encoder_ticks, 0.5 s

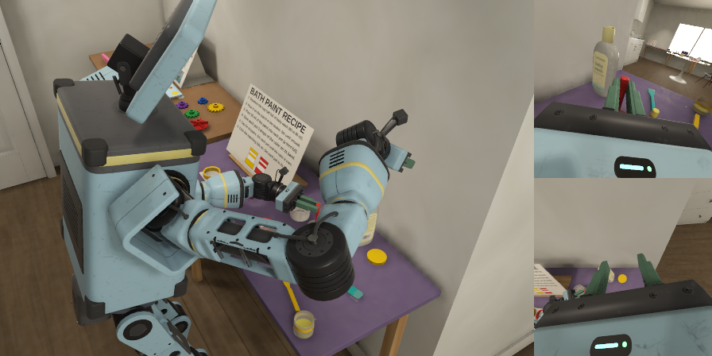R joints 133 66 -107 114 69 -53 -134, 560 -307 487, 80 16 -57, 21 -98 1, 50. L joints 29 -4 -11 67 95 -49 82, 545 -20 125, 49 -87 0, -87 -49 0, 13. Torso joints 499. Base. Camera -165 -948 1127, 39 69 -61, 87 -49 0
3563,2798,831,3343,2837,1449,520,50,2382,2004,1919,2807,3127,1490,2983,13,499,0,0,2048

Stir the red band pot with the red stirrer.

3563,2798,831,3343,2837,1449,519,50,2396,1981,1912,2781,3118,1506,2973,0,499,0,0,2048
